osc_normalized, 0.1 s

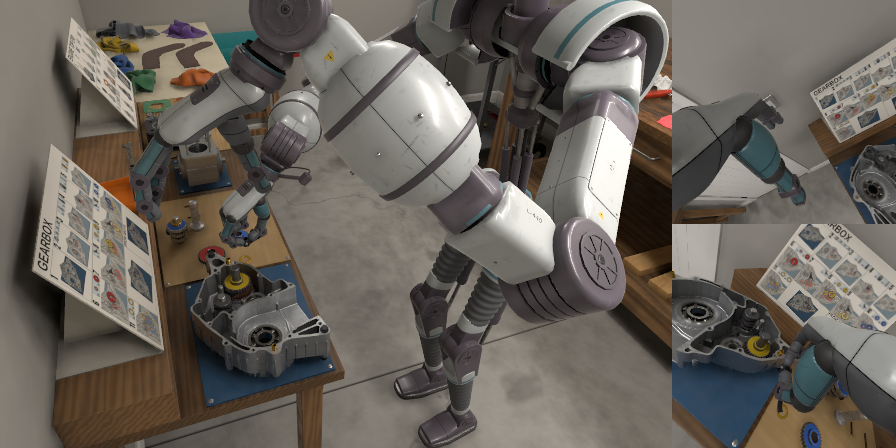R 635 -60 120, 4 1 -100, 97 24 4, 2, tips 24 42 133, 27 74 136, 9 56 79. L 729 302 520, -1 0 -100, -100 0 1, 119, tips 22 14 152, 30 -130 154, 6 -130 154. Base. Camera 773 871 895, -29 -74 -61, -94 35 3

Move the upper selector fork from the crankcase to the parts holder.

[-0.076, -0.103, -0.034, 0.000, 0.000, 0.000, 1.00, 0.000, 0.000, 0.000, 0.000, 0.000, 0.000, 0.000, 0.000, 0.000, 0.000, 0.000, 0.000, 0.000, 0.000, 0.000, -1.00, 0.000, 0.000, 0.000, 0.000, 0.000, 0.000, 0.000, 0.000, 0.000, 0.000, 0.000, 0.000]
